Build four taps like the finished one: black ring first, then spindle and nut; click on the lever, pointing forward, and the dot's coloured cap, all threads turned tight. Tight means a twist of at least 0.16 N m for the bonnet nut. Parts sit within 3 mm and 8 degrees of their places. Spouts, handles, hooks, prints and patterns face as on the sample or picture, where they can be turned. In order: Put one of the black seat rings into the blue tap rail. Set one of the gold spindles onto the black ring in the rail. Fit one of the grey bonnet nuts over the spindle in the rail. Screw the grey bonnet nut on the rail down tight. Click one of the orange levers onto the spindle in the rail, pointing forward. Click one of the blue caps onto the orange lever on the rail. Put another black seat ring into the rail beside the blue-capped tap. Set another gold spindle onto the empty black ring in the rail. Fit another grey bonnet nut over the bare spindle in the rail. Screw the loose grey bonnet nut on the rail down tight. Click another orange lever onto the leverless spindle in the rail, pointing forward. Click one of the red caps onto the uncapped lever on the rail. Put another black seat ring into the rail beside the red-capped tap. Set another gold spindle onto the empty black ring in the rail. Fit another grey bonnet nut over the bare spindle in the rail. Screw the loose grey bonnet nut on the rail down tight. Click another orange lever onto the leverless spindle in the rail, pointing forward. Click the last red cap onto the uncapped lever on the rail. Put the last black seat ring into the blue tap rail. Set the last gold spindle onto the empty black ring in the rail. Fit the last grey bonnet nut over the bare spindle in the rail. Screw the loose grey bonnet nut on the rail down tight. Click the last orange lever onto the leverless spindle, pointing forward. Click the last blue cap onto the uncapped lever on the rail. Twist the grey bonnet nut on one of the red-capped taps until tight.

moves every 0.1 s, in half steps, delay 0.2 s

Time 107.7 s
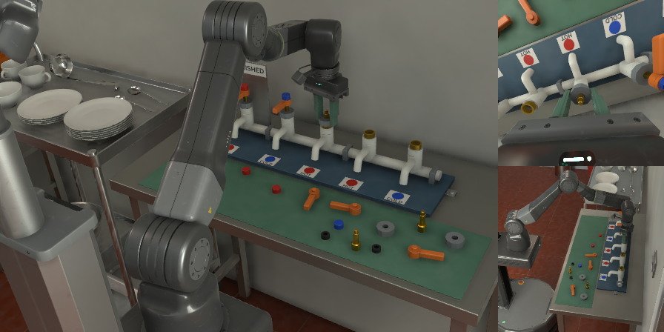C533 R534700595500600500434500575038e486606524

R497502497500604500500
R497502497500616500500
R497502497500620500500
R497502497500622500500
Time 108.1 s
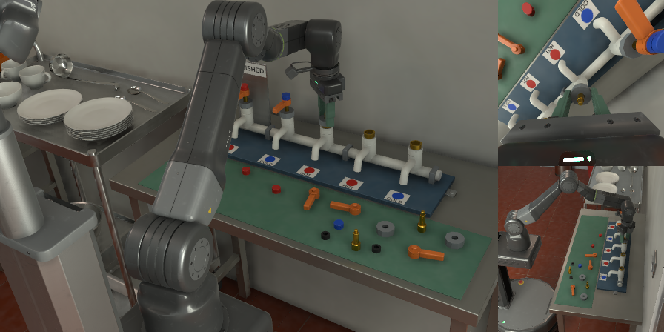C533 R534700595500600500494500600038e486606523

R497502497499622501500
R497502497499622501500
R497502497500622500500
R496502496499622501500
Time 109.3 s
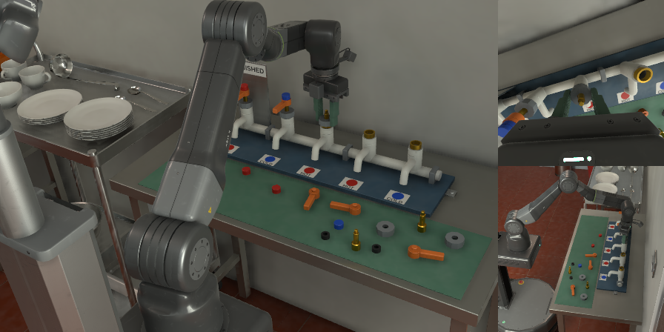C533 R534701595501600500552500415038e486605523

R497502497501622501500
R496502499500622500500
R496502499500622500500
R496502499501622501500
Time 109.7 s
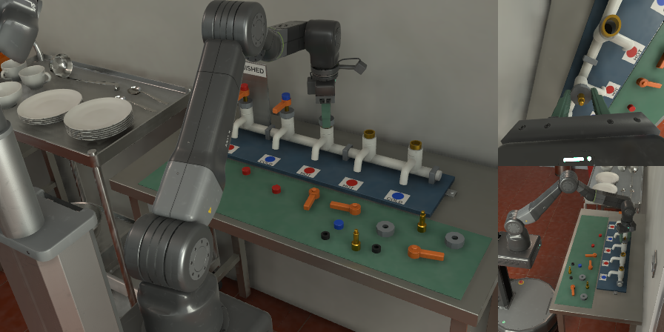C533 R534701595501600500467500406038e486606524

R497502497500622500500
R497502497500620500500
R497502497500614500500
R497502497500602500514
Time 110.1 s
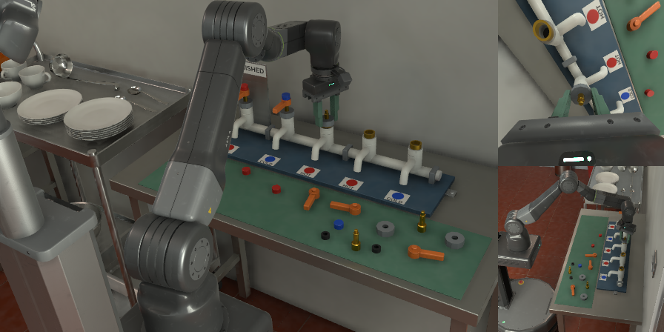C533 R534701595500600500406500465038e486606524

R497502497500570500500
R497502497500538500500
hold
R497500497500504500500
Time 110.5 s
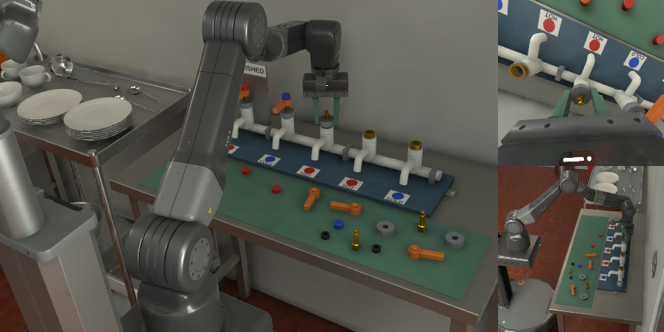C533 R534701594500600500402500519050e486606524

hold
hold
R500498500
hold
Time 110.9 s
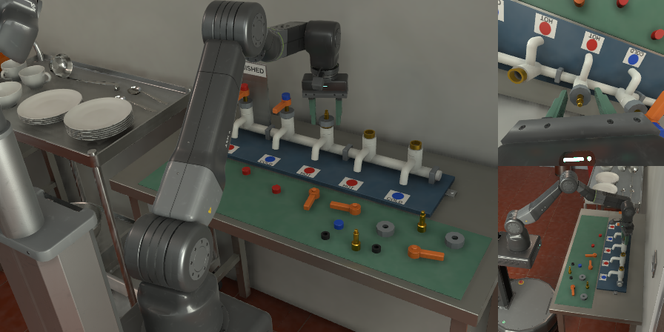C533 R533701594500600500402500519052e486606524

hold
hold
R500494497500462500500
R499492496500420500500
R499492496500396500500
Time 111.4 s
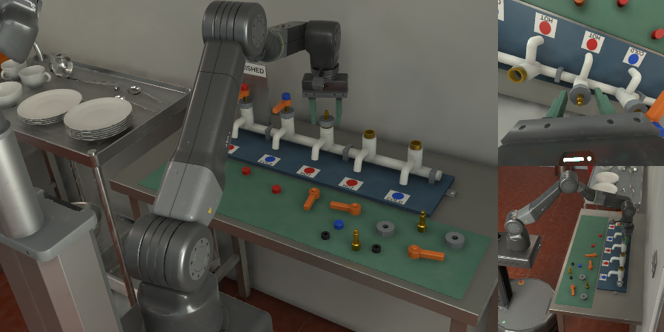C533 R534701595500600500401500517052e486606524

R499496499500386500500
R500498500501380501500
R499498499501380501500
R500498497500380500500
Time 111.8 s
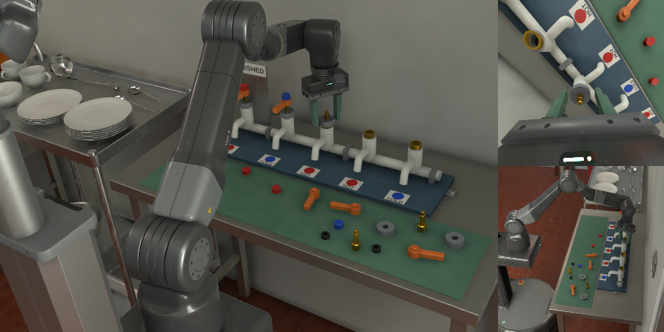C533 R533700595500600500418500443052e486605523

R500498497500380500500
R499500499500380500500
R499498499500380500500
R499498499500380500500
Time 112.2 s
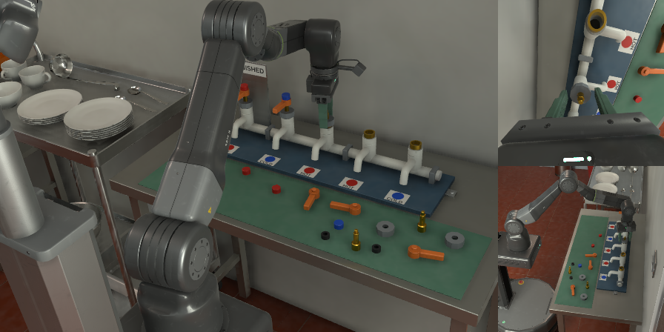C533 R534700594500600500492500400052e486605523

R500498497501380501500
R500498497501380501500
R500498497500380500500
R499498499500380500500
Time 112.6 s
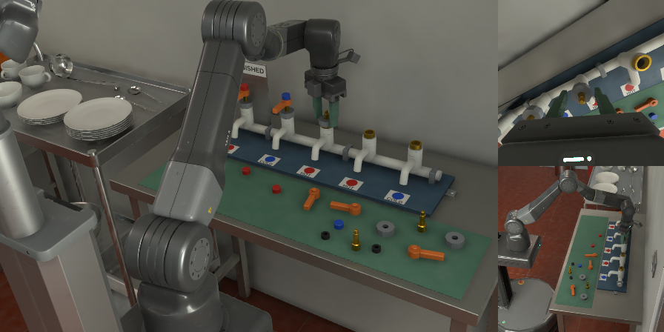C533 R533700594500600500572501431052e486605523

R499500499500380500500
R500498497500380500500
R500498497500380500500
R499498499500380500500
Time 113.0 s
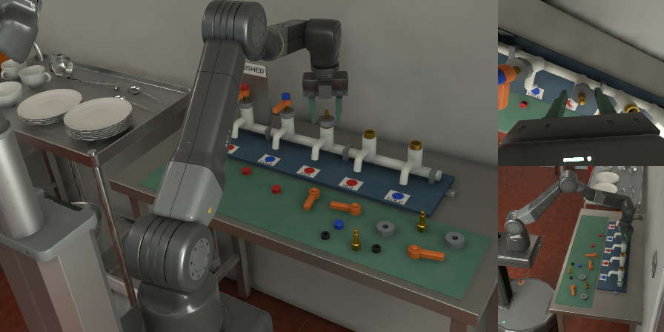C533 R533700594500600500599500512052e486606523

R499500499500380500500
R500498497500380500500
R500498497501380501500
R500498497501380501500
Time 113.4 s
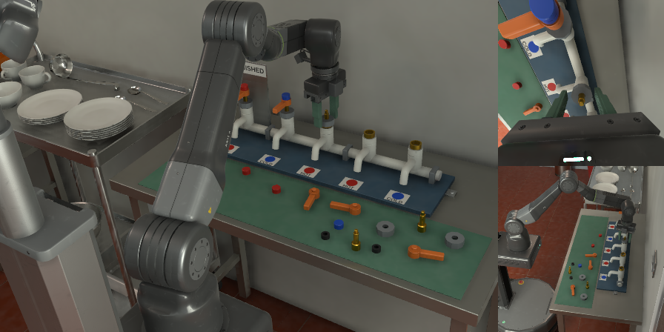C533 R533700594500600499554501584052e486606524

R499498499501380499500
R499498499501386499500
R499498499500400500481
R501498499500432500500
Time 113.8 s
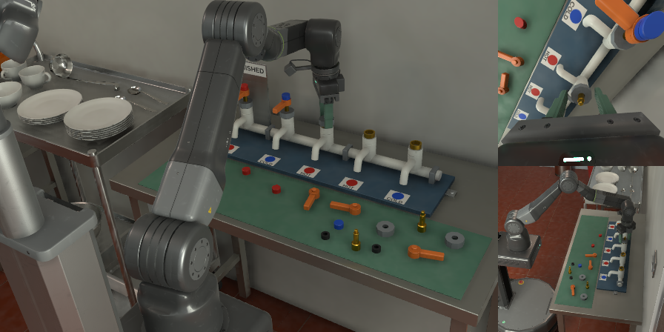C533 R533700594500600500469500595052e485605523

R501498499500464500500
R499498499
R499498499
hold
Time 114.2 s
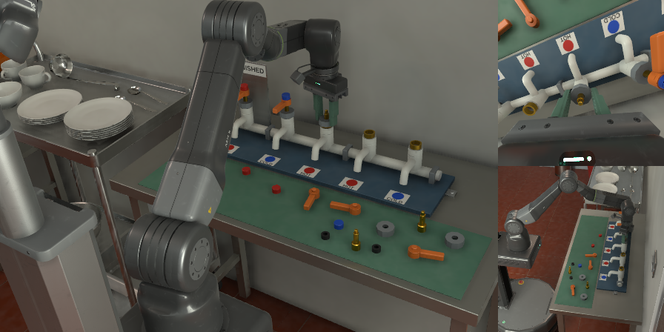C533 R534700594500600499432501574039e486605523

hold
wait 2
R499498499500538500500
R499498499500580500500
R499498499500604500500
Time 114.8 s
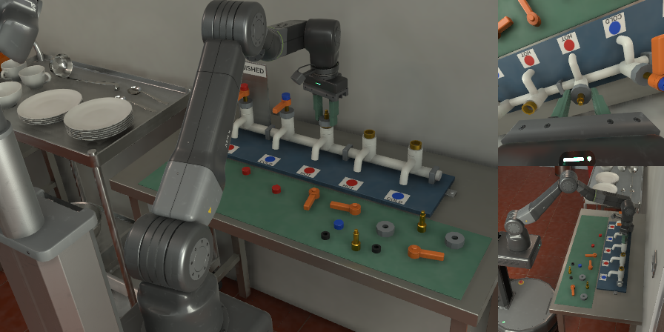C533 R534700594500600499440501580039e486605523

R499498499500614500500
R500498497500620500500
R500498497500620500500
R500498497500620500500
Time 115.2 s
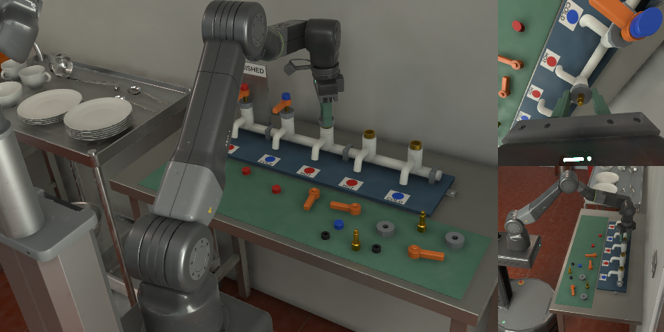C533 R534700595500600500517500598039e486606524

R499498496500620500500
R499498496500620500500
R499498496500620500500
R499498496500620500500
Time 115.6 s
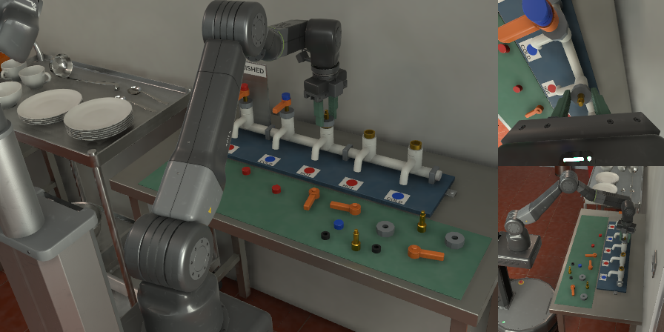C533 R534700595500600500587500549039e486605523

R497498494499620499500
R497498494499620499500
R497498494499620501500
R496498496499622501500
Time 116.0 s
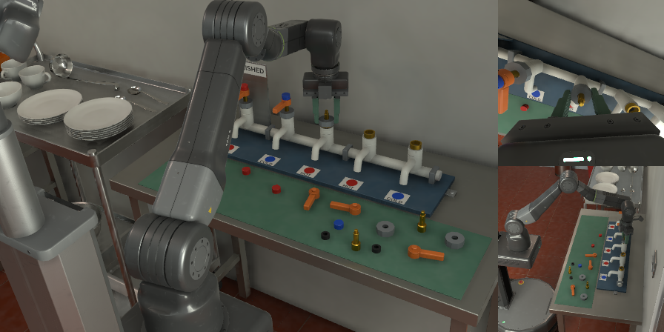C533 R534700595500600501589500454039e486605523

R496498496499622501500
R496498496499620501500
R496498496499620501500
R496498496499620501500
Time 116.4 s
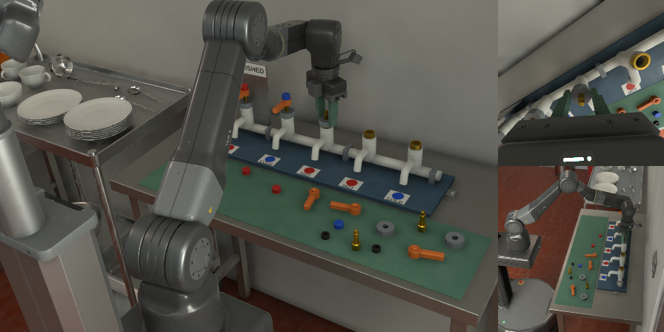C533 R534700595500600501521500402039e486605523

R494498497499620501500
R494498497500620500500
R496498499500620500500
R496498499499620501500
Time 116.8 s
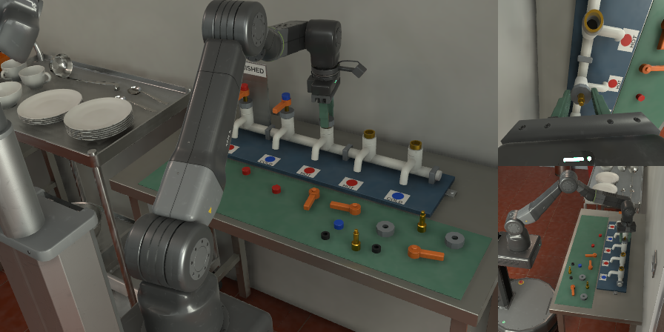C533 R534700594501600500446501416039e486605523

R496498499500618500500
R496498499500612500500
R496498499501602501513
R497498500501570501500
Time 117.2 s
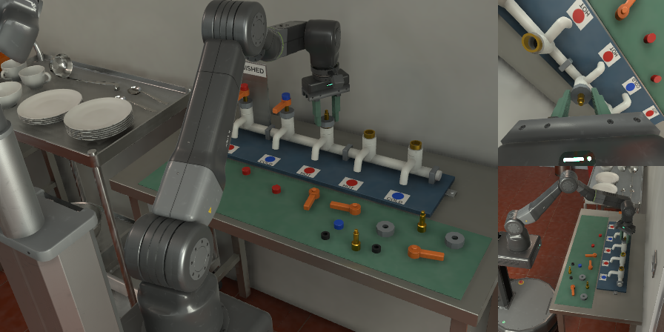C533 R534700594501600500401501485039e486605523

R497498500500536500500
hold
hold
hold
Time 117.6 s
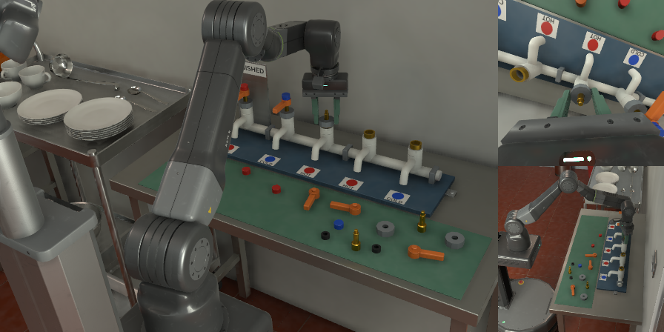C533 R533700594501600500402501519052e485605524

R500498497
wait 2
R499498499500462500500
R499498499500420500500
R499498499500396500500
